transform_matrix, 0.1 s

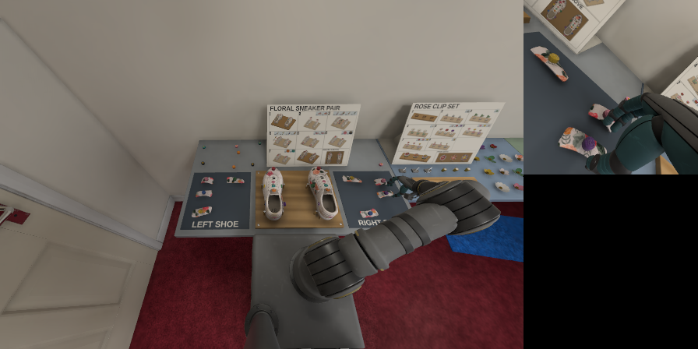R 387 -424 855, 3 5 -100, 100 -6 3, 42, tips 13 12 105, 20 66 106, 5 67 105. Base. Head 0 56. Camera 10 157 1536, 56 0 -83, 0 -100 0
matrix: 0.054 0.998 0.029 0.387 0.997 -0.056 0.049 -0.424 0.050 0.026 -0.998 0.855; gripper: 0.042; thumb: 0.013 0.012 0.105; index: 0.020 0.066 0.106; middle: 0.005 0.067 0.105
base: 0.000 0.000 0.000
head: 0.000 0.978

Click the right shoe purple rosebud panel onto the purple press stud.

matrix: 0.051 0.998 0.029 0.388 0.997 -0.052 0.049 -0.423 0.050 0.027 -0.998 0.854
